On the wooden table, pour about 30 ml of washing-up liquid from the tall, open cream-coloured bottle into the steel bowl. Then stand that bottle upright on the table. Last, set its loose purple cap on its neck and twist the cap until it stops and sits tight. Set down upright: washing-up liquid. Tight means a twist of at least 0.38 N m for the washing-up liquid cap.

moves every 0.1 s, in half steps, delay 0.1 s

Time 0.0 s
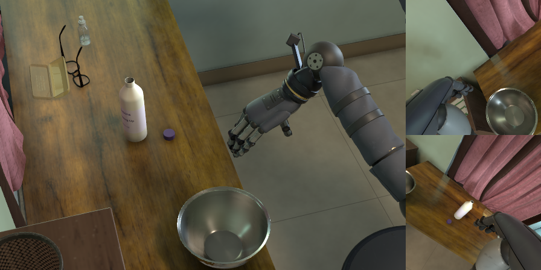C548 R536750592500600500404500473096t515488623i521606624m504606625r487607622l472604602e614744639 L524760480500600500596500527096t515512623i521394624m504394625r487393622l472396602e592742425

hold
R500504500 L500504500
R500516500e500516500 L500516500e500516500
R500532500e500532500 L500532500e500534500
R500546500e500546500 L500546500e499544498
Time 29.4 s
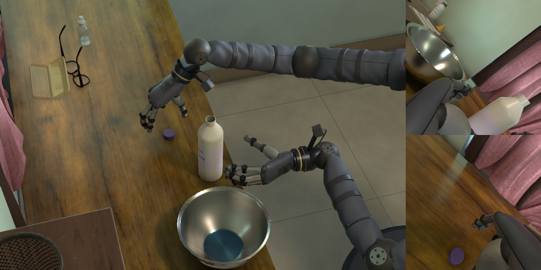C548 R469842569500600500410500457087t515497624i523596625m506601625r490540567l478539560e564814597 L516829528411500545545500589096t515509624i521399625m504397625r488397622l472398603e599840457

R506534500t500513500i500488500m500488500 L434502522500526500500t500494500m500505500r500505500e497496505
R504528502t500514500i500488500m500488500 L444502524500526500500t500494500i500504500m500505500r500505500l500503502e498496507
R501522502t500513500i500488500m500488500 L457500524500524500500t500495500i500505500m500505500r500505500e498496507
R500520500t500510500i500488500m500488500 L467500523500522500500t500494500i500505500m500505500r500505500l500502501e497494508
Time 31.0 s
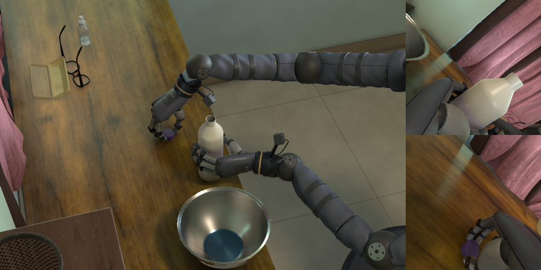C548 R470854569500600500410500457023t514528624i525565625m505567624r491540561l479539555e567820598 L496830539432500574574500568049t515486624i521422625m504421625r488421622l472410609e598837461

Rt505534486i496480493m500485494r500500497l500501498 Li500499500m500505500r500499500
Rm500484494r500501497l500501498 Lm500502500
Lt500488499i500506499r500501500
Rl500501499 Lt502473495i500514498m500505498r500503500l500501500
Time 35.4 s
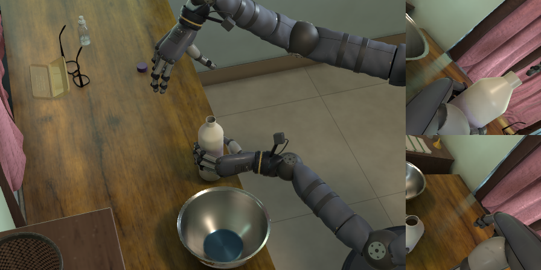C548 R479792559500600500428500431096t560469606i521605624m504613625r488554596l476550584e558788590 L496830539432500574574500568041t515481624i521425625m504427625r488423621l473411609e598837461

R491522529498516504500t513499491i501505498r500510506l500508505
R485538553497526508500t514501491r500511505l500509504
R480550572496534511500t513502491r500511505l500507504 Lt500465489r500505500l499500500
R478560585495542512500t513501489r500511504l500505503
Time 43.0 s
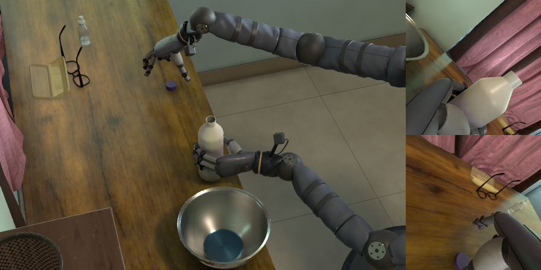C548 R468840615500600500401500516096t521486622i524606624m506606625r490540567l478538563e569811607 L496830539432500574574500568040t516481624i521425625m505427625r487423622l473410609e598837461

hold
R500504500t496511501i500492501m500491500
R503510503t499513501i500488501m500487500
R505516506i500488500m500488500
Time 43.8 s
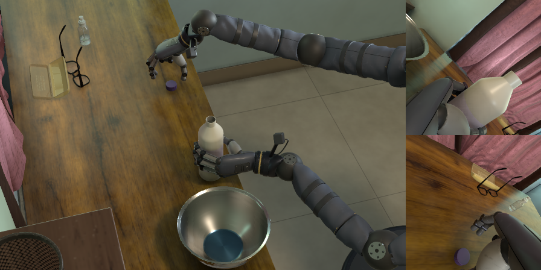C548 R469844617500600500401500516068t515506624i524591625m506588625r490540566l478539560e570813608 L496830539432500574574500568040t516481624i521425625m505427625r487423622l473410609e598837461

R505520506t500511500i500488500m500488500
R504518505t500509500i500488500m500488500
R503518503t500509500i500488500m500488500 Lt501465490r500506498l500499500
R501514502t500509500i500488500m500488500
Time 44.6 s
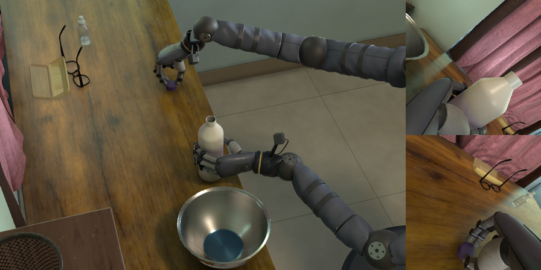C548 R470851619499600500401499516018t515530624i524562626m506563625r490540566l478539560e572816609 L496830539432500574574500568040t515481624i521425625m505427625r487423621l473409609e598837461

R503522500t500507498i500495499m500497499r500500499l501501498
R503526500t501514496i499493498m500494498r500500497l501500497
R503530500t501517495i499491497m500492498 Li499520496l500501500
R503530500r500500497l501500497
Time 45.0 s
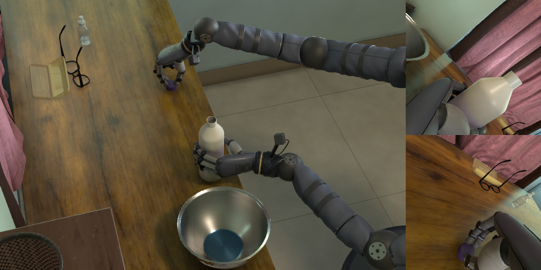C548 R470851619498600500401498516012t515532624i524560625m506558623r490540564l479539558e572816609 L497830539432499574574500568040t515481624i521425625m505427625r487423621l472411609e598837461

Rr500500497
R500530500l501500497
Rt501513496i498492497m500501500r500500497l500500498 Lt503466490r501506499l500502501
Rt501511497i499493498m500502501l500500498
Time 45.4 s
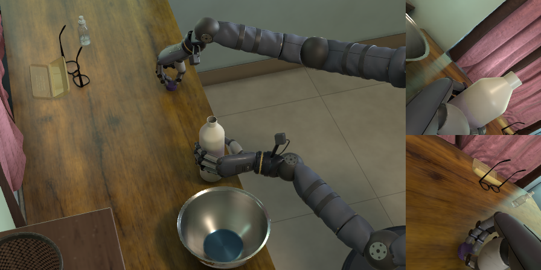C548 R470851619498600499401498517009t515533624i524560625m506554622r490540561l479539555e572816609 L497830539432499574574500568040t515480623i521425625m505427625r487423621l472411609e598837461

Rt501509497i499494498m500503501r500501497l500500498
Rt501508498l500501498 Lm500510497l501500500
Rr500501498
Rt501510497r500501498l500501499
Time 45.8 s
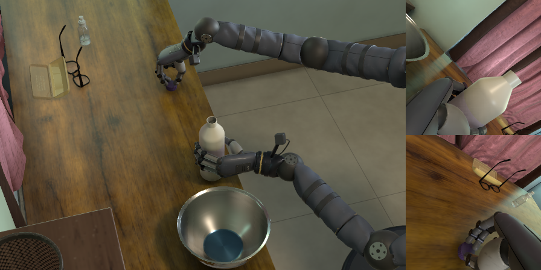C548 R470851619498600499401498517011t515533623i524561625m506556623r490540558l479539553e572816609 L497830539432499574574500568040t516481624i521425625m505427625r487423621l472411609e598837461

Rt501512497i499493498m500499500l500501499
Rt502513496i499492498r499501499
Rt502514496m500498499r499501499l500501499
Rt502513496
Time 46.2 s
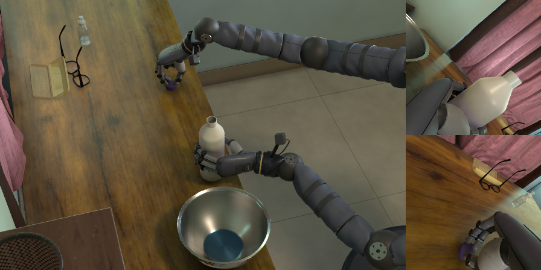C548 R470851619498600499401498516010t515533623i524561625m506556623r490542557l478541551e572816609 L497830539432499574574500568040t516481624i521425625m504427625r488423621l473410609e598837461

Rt501512497r500502499
Rt501511497i498493498m500501501
hold
Rt501509497i499494498m500502501
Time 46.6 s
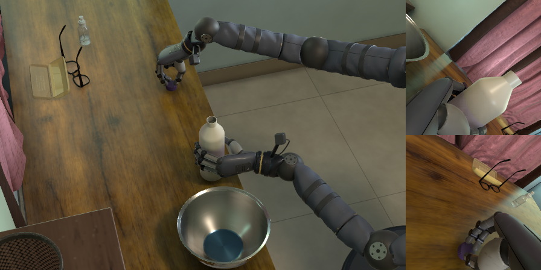C548 R470851619498600499401498517010t515533624i524561625m506555623r490543556l478541551e572816609 L497830539432499574574500568040t516481624i521425625m504427625r488423621l473410609e598837461

Rt501508498
Rt501507498
R500524500t501509498
R500512500t501511497i499493498
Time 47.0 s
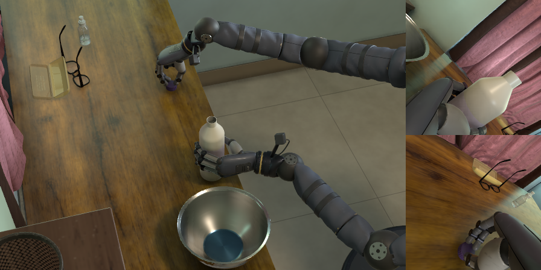C548 R470851619498600499401498516011t515533623i524561625m506556623r490543556l478541551e572816609 L497830539432499574574500568040t516481624i521425625m504427625r488423621l473410609e598837461

R500500500m500499500
R500492500
R502488499t502509497i498493498m500499500
R502490499t502507498i498494498m500501500
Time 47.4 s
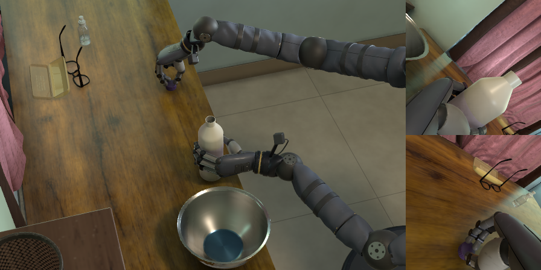C548 R470851619500600500401500516009t514534623i525561625m506556623r490543556l478541551e572816609 L496830539432500574574500568040t516481624i521425625m504427625r488423621l473410609e598837461

Rt502505499m500502501
Rt502503499i499495498m500503501
Ri499495499r500500501
R500502500t502503499r500499501l500500501
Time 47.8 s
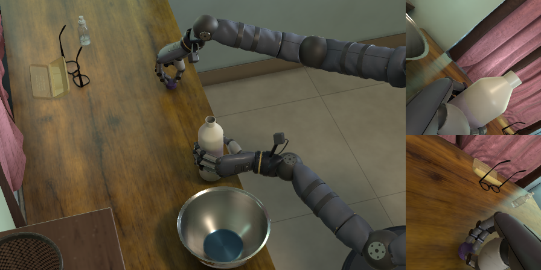C548 R470850619500600500401500516010t514534623i524561625m506557623r490543556l478541551e572815609 L496830539432500574574500568040t516481624i521425625m504427625r488423621l473410609e598837461

R500508500t502505499i499495499
R502510499
Rl501500500
Rr500501499
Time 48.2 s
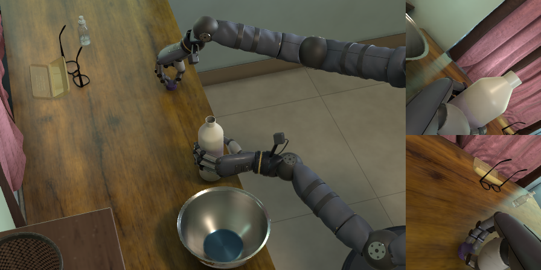C548 R470851619500600500401500516011t515534624i524561626m506558624r490542557l478541552e572816609 L496830539432500574574500568040t516481624i521425625m504427625r488423621l473410609e598837461

Rt501504499
Rt501503499r499500500
Rt501501500i499498499m500503501r500499501l500500501
Rt501493501i500506500m500510502r500499502l501498502
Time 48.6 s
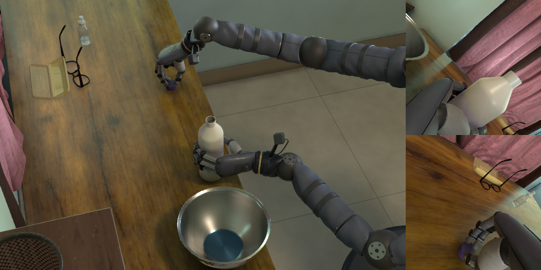C548 R470851619500600500401500516011t515534624i524561626m506558624r490543556l478541551e572816609 L496830539432500574574500568040t516481624i521425625m504427625r488423621l473410609e598837461

Rt500484501i501514500m500517502r500499505l501498505
Rt500482500i501515500m500517501r500498508l500499504
Rt500486500i500513500m500517500l500499503
Rl500500502
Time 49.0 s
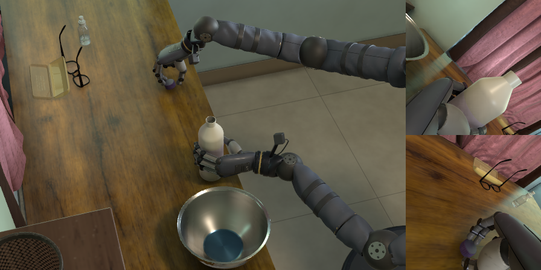C548 R470851619500600500401500516041t515518624i524574626m506575625r490541563l478540556e572816609 L496830539432500574574500568040t516481624i521425625m504427625r488423621l473410609e598837461

Rm500504500r500500502
Rm500499500l500500502
hold
Rl500500502
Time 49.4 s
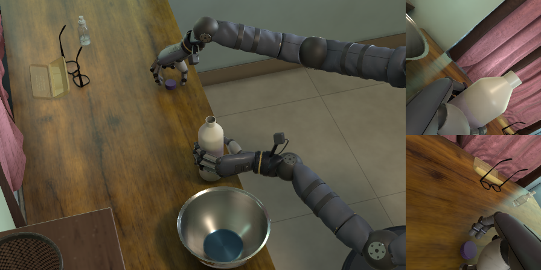C548 R470851619500600500401500516051t515514624i524579626m506580625r490540566l478539558e572816609 L496830539432500574574500568040t516481624i521425625m504427625r488423621l473410609e598837461

Rl501500501
hold
hold
hold
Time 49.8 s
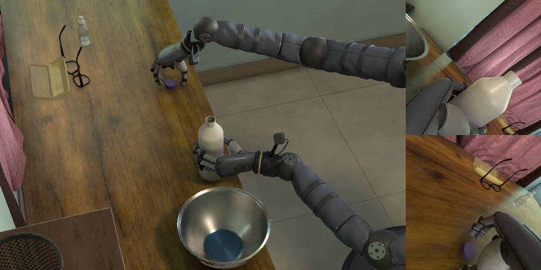C548 R470851619500600500401500516050t515514624i524579626m506580625r490540566l479539559e572816609 L496830539432500574574500568040t516481624i521425625m504427625r488423621l473410609e598837461

hold
hold
R498504504 Lt501466490i500519497l499500500
R495508507
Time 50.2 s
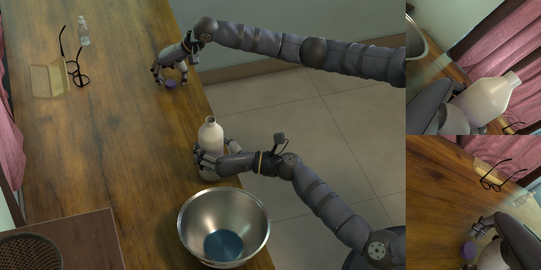C548 R470851619500600500401500516050t515514624i524579626m506580625r490540566l479539559e572816609 L496830539432500574574500568040t516481624i521425625m504427625r488423621l473410609e598837461

R497512505
R498512504
R500512503
R500510500
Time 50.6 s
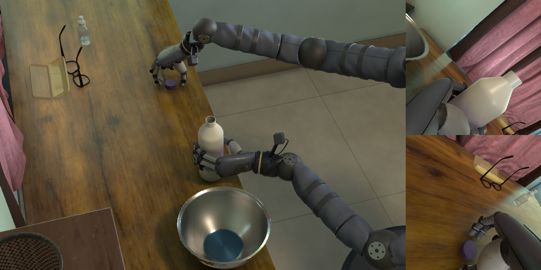C548 R469854620500600500401500516050t515514624i524579626m506580625r490540566l479539559e572816608 L496830539432500574574500568040t516481624i521425625m505427625r488423621l472410609e598837461

hold
hold
Rt500504500i500496500m500496500
Rt500512500i500488500m500489500 Lr500505499l501500500
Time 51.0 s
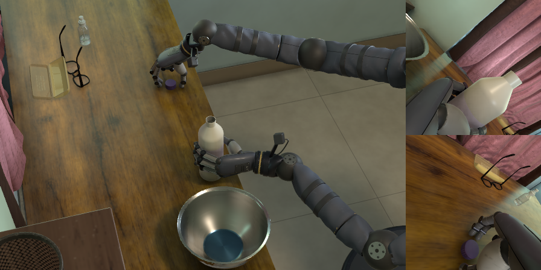C548 R469855620500600500401500516050t515514624i524579626m506580625r490540566l479539559e572816608 L496830539432500574574500568040t516481624i521425625m505427625r488423621l472410609e598837461

Rt500512500i500488500m500489500
Rt500511500i500487500m500489500
Rt500511500i500494500m500490500
R500502500t500499500i500499500m500496501
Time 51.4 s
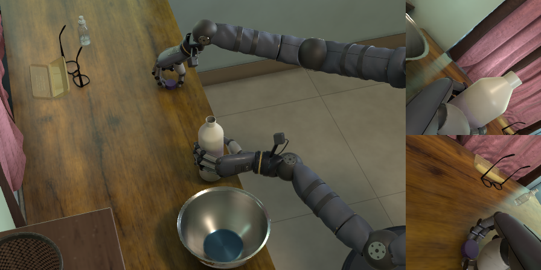C548 R469855620500600500401500516028t515524625i524567626m506568625r490540566l479539559e572816608 L496830539432500574574500568040t515481624i521425625m505427625r487423621l473410609e598837461

Rt500504499i499496499m500500499
Rt500510497i499493498m500497498r500500498l500500498
Rt501518495i499490497m500494497r500500497
Rt501519494l501500497
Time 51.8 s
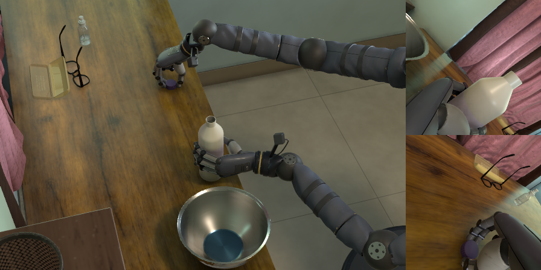C548 R469855620500600500401500516026t515524625i524566626m506566625r490540566l479539559e572816608 L496830539432500574574500568040t515481624i521425625m505427625r487423621l473409609e598837461

Rt502519495i498489497m500492497r500500497
Rt502518495r500500497l501501498
Rl500500498
Rr500500497l500500498
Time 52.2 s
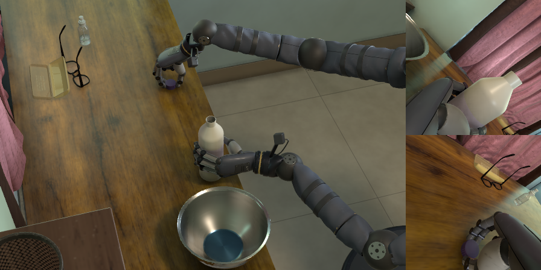C548 R469855620500600500401500516024t515526624i524565626m506566625r490540562l479539556e572817608 L496830539432500574574500568040t515481624i521425625m505427625r487423621l473409609e598837461

Rl500500498
hold
Rr500501497l500501498
hold
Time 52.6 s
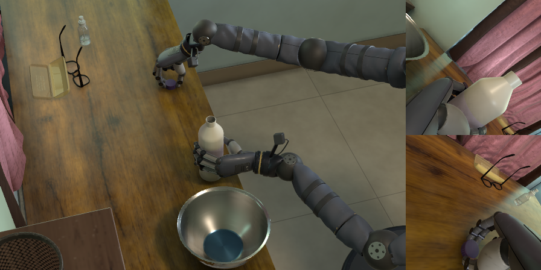C548 R469855620500600500401500516024t515526624i524565626m506566625r490540559l479540553e572817608 L496830539432500574574500568040t515481624i521425625m505427625r487423621l473409609e598837461

hold
R500482500
R503458497502498499500r499501499l500501499
R507430481500490500500
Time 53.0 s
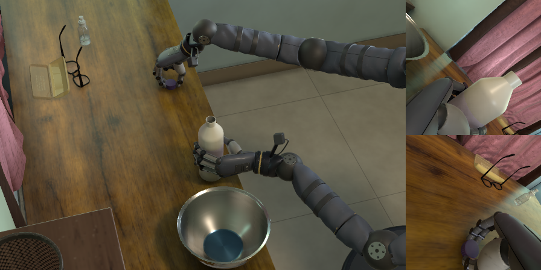C548 R469854620500600500401500516024t515526624i524565626m506566625r490541557l479540552e572816608 L496830539432500574574500568040t515481624i521425625m505427625r487423621l473409609e598837461

R513414457500478500500
R521418432500462500500r500502499
R529430414500452500500e506488513
R533438406500446500500
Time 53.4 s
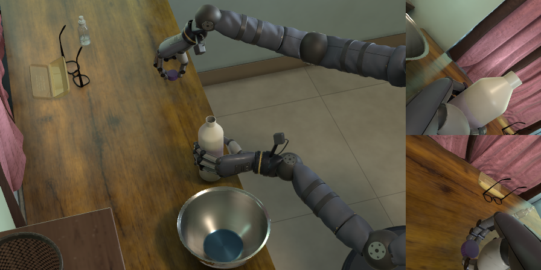C548 R473836609500600500400500495024t515526624i524565626m506566625r490543556l478541551e573812611 L496830539432500574574500568040t515481624i521425625m505427625r487423621l473409609e598837461

R533438403499444498500
R532438402499446498500
R532440402499446498500 Lt502466490i499520496r501505499l499500500
R533440400497444500500
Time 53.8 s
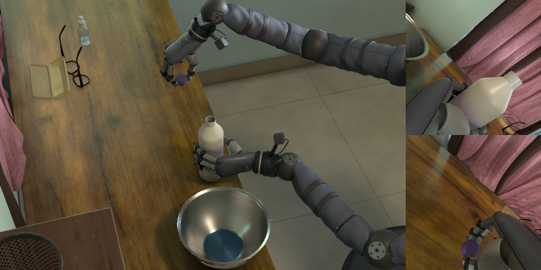C548 R479824591500600501408500461024t515526624i524565626m506566625r490543556l478541551e571810610 L496830539432500574574500568040t515481624i521425625m505427625r487423621l473409609e598837461

R533440403497444500500
R533440403499446498500
R532438402500446500500
R532438402500446500500
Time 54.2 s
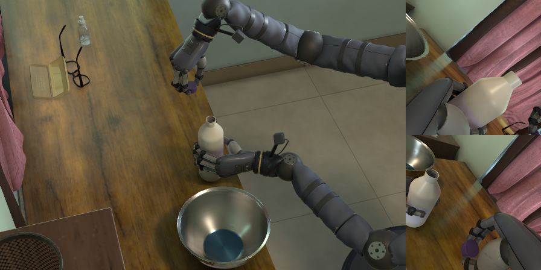C548 R487811571500600500431500427024t515526624i524565626m506566625r490543556l478541551e565806603 L496830539432500574574500568040t515481624i521425625m505427625r488423621l472409609e598837461

R533440403499446498500
R533440403499446498500
R533444406499448498500e475450443
R528462418500454500500e482454457
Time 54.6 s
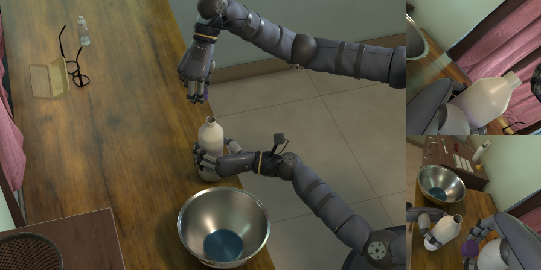C548 R494798549500600500466500406024t515526624i524565626m506566625r490543556l478541551e558798590 L496830539432500574574500568040t515481624i521425625m505427625r488423621l472409609e598837461

R522484436500464500500e491472471
R511512464499480498500e499496493
R502528487e503510510
R500524500e503514510
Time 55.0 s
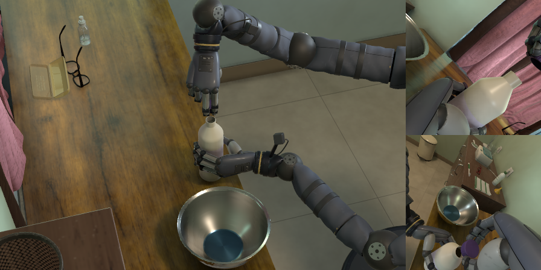C548 R499794535500600500492500400024t515526624i524565626m506566625r490543556l478541551e556792584 L496830539432500574574500568040t515481624i521425625m505427625r488423621l472409609e598838461

hold
hold
hold
R500510500
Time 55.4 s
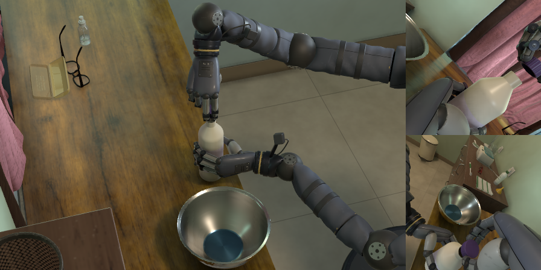C548 R499797535500600500492500400024t515526624i524565626m506566625r490543556l478541551e556793585 L496830539432500574574500568040t515481624i521425625m505427625r488423621l472409609e598837461

R500518500
R500522500
R500520500
R500520500
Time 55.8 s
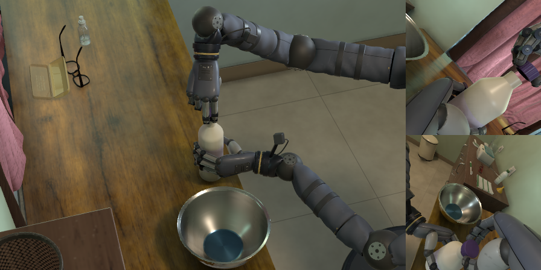C548 R499800535500600500492500400024t515526624i524565626m506566625r490543556l478541551e556796586 L496830539432500574574500568040t515481624i521425625m505427625r488423621l472409609e598837461

R500516500
R500514500
R500512500500504500500
R500506500500524500500
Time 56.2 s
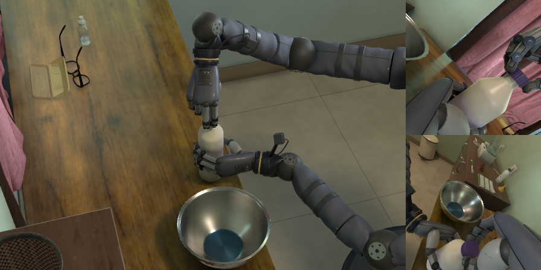C548 R499804535500600500492500400024t515526624i524565626m506566625r490543556l478541551e557798586 L496830539432500574574500568040t515481624i521425625m505427625r488423621l472409609e598837461

R500504500500548500500
R500504500500576500500
R500504500502596499500
R500504500502604499500
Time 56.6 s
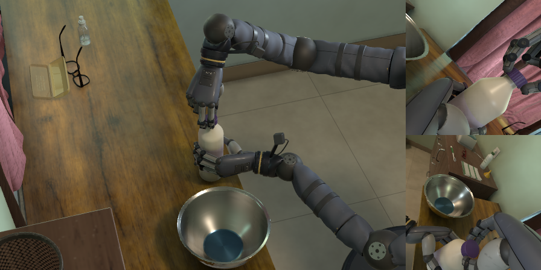C548 R499805535500600500459500409024t515526624i524565626m506566625r490543556l478541551e560802592 L496830539432500574574500568040t515481624i521425625m505427625r488423621l472409609e598837461

R500504500500606500500
R500504500501606502500
R500504500503606500500
R499504498502606499500e479482457 Lt503466490m500511496r500504500l501500500
